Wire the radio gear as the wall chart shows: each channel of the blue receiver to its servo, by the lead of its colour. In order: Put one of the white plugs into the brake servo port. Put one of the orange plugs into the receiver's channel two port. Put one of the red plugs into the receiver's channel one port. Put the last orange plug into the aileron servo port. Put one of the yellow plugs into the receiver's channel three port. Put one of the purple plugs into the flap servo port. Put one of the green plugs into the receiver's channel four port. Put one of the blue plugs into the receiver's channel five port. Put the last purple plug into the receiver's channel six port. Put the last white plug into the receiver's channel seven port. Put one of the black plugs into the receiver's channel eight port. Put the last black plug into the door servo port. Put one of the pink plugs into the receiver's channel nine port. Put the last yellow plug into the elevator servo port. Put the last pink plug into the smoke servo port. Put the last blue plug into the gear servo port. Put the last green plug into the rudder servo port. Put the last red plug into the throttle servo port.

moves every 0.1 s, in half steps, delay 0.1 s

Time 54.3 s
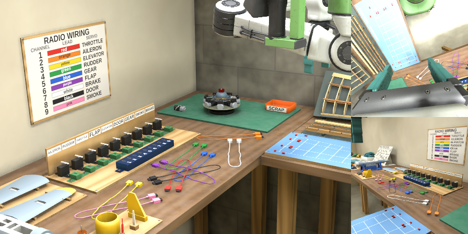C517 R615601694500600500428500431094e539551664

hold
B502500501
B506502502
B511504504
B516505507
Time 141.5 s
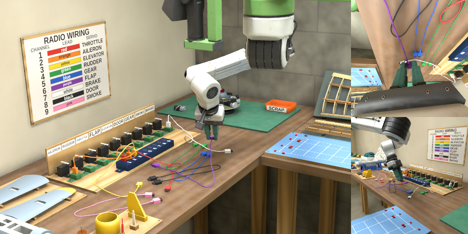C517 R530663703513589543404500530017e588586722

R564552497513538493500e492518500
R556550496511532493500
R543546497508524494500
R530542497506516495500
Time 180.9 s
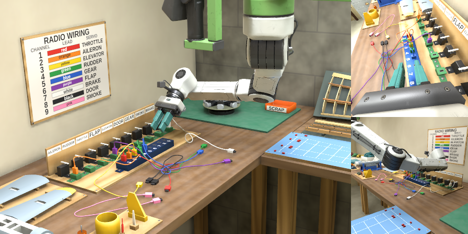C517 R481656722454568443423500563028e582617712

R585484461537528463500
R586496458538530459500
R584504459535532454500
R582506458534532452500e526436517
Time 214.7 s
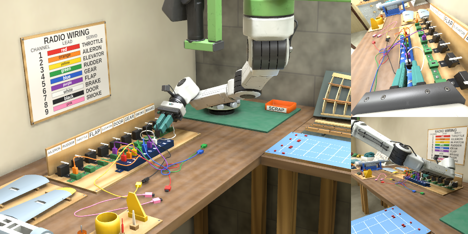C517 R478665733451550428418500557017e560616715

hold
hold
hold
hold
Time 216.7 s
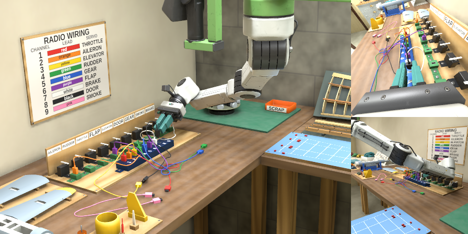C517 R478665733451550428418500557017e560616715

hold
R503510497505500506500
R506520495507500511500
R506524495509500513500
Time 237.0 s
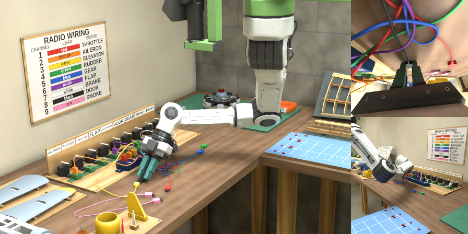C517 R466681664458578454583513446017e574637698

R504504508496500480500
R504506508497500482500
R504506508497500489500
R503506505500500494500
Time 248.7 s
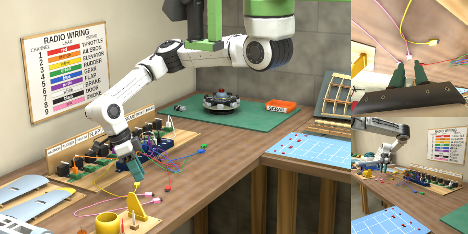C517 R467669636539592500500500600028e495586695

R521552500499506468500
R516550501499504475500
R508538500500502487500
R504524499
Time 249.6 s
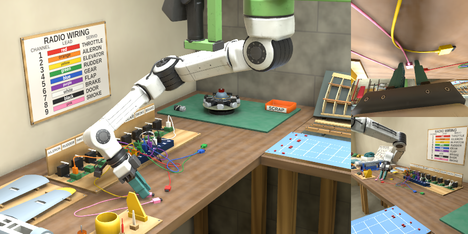C517 R471682636557582498504500600028e492598687

hold
hold
hold
hold
hold
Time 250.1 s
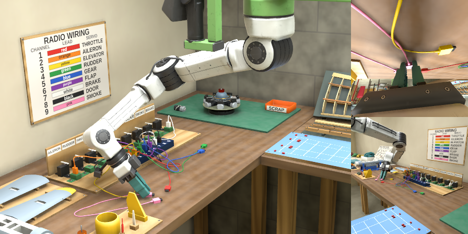C517 R471682636557582498504500600017e492598687

hold
R500490500
R502478501
R502460507501496504500
R504444516500490506500
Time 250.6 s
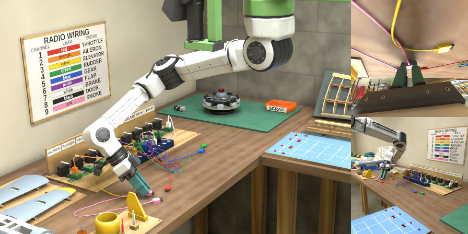C517 R471679636557582498503500600017e493595689

R508428530500480513500
R514422544499472518500
R518426564497466524500
R524438585494462527500
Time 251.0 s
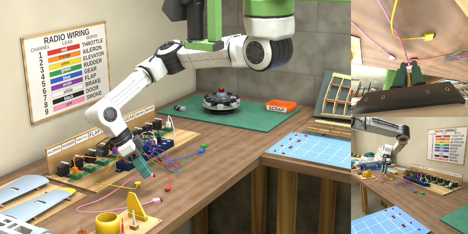C517 R473666642548588505490500599017e496584697

R527454601491460529500
R531468610491462529500
R533478617489464528500e639462579
R534482621485464527500e658474570
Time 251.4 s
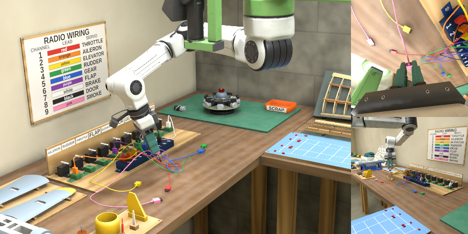C517 R478655663525596511462500592017e516570714

R531484623483464528500e671484555
R530486620481464528500
R524488618477468528500
R516496618472472531500
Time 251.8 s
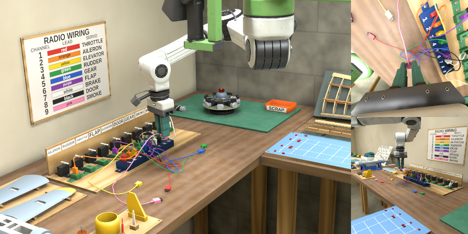C517 R485652689503600502438500578017e552566726

R504504614466474536500
R495510610461478538500
R488516601457482539500
R484520593457486539500
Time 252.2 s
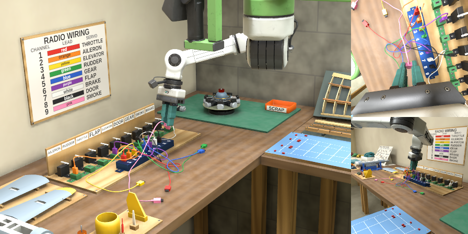C517 R487652714480595475424501565017e579580725

R481526582458490535500
R483532568460492529500
R486534552465492527500
R488534538473494521500
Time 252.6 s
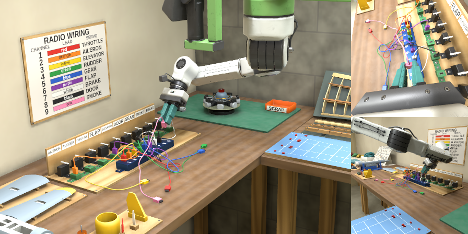C517 R484657733460573445419501559017e575601721

R491530522481496515500
R493522508489498507500
R496512501495500503500
hold
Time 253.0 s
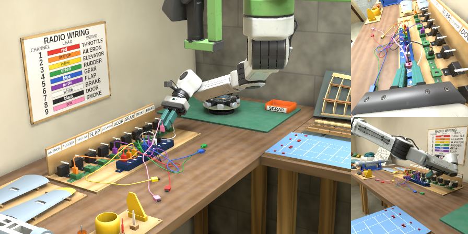C517 R482664740454558433418499557017e563609718

hold
R501500498
hold
hold
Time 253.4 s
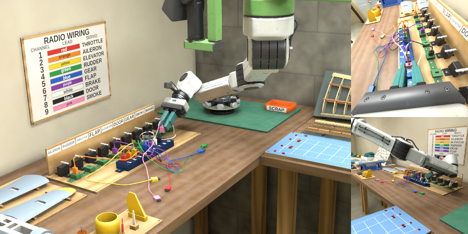C517 R482664739453558433418500557017e562610718

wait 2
R498504493
R495512488501498498500
R496518486
R497522489503500499500
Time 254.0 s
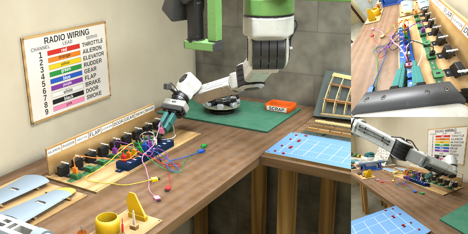C517 R481666738454558433417500556017e562611718

R500518494
R501510498
R505504506
R509500511
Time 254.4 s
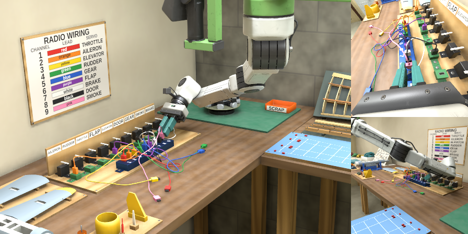C517 R481669737454559434418500557017e562612717

R516498517
R520498523
R524500524
R522500524
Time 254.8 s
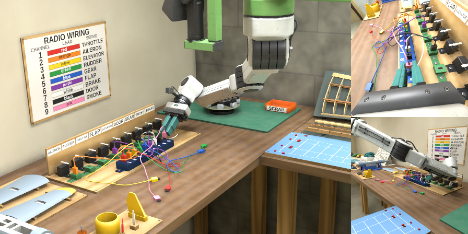C517 R485670741454559434418500557017e561611717

R519500519
R513498512
R505488504
R497476497
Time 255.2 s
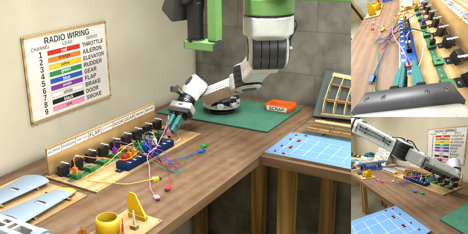C517 R488669744454559434418500557017e560611718

R483472486
R473476479
R472488477
R476498482
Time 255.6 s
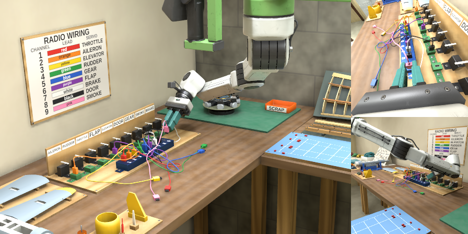C517 R484664741455559434417500556017e563609718

R485500489
R495500496
hold
hold
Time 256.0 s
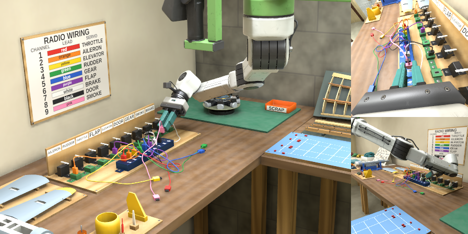C517 R482664739454559434418500557017e562610718

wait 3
R503510497505500506500
R506520495507500511500
R506522495509500513500
R505522497507500511500
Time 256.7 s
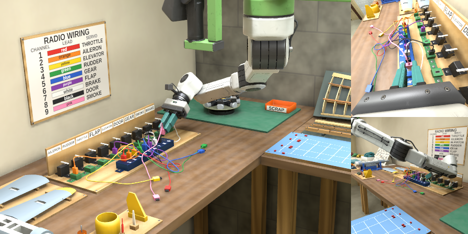C517 R482667739452559435418495556017e565611717

R503514497505500506500
R503508497
R505504497499500497500
R504504499496500492500
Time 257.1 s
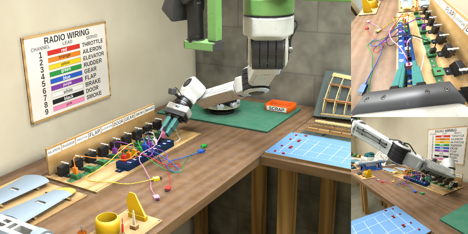C517 R483670738449559437418489556017e567614716

R500506500491500487500
R497506503490500484500
hold
R499506502500500494500
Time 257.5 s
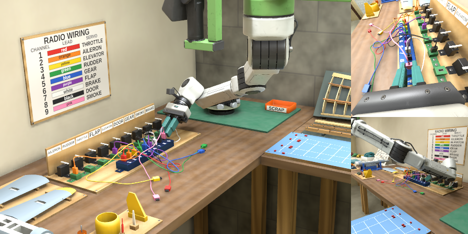C517 R483670738453558434418498557017e562613717

hold
R500506500503500499500
hold
hold
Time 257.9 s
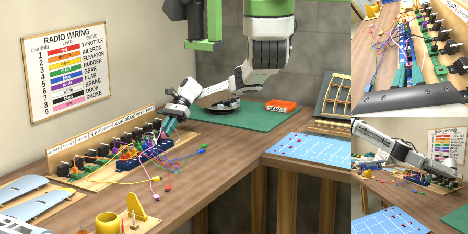C517 R483670738454559433417500556017e561612717

hold
R500508500
R500510500
R500512500
R500512500
R500514500
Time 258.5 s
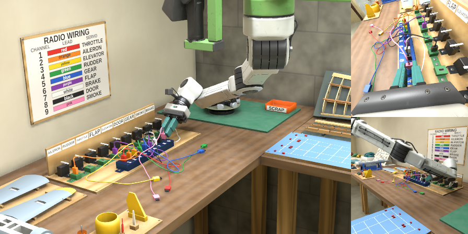C517 R483671739454558433417500556017e561613717

R500514500
R500516500
R500514500
hold
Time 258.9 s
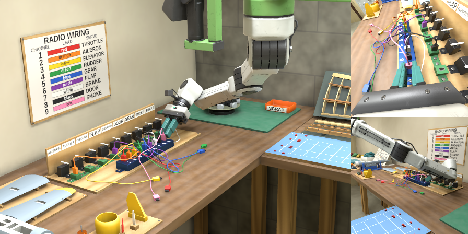C517 R483672739454558433417500556017e560613716

hold
R500504500
R500498500
R500496500
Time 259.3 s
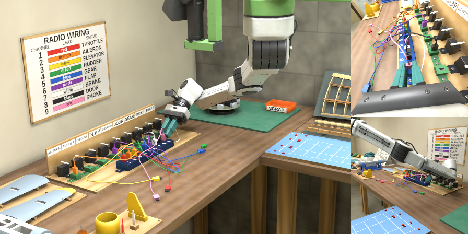C517 R483672739454559433417500556017e560613716

hold
hold
R500496500500500500511
hold
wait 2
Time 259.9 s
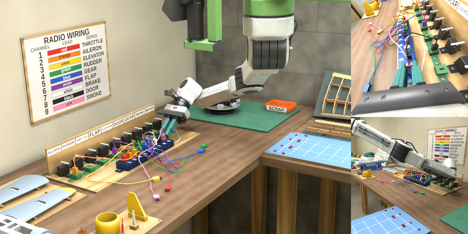C517 R483672738455560434418500557019e561613717

R502500501
hold
hold
hold
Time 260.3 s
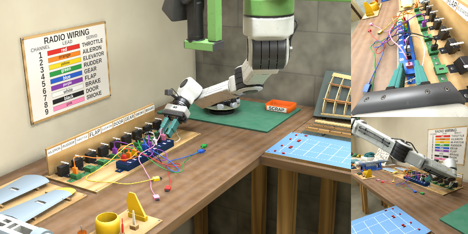C517 R483671739455560434418500557028e561613717

R503486503
R505472504501500498500e519480508
R506452495506504495500e548468515
R503440482511508491500e569464513
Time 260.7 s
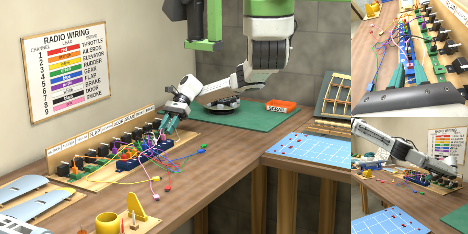C517 R484667739455561434418500557028e563611718

R499440462519512485500e580472504
R494446444524514482500e575470502
R490460426528518477500e561454506
R485476412532522472500e535434515
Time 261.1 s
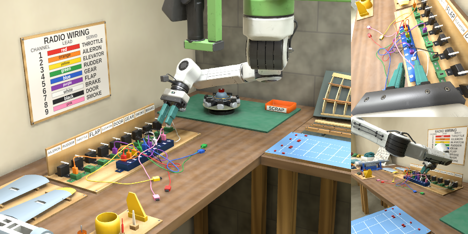C517 R483655729457575449424500565028e578604719

R483492400533524466500e499420523
R480500395532524464500
R480502395531526461500
R482504396532526458500
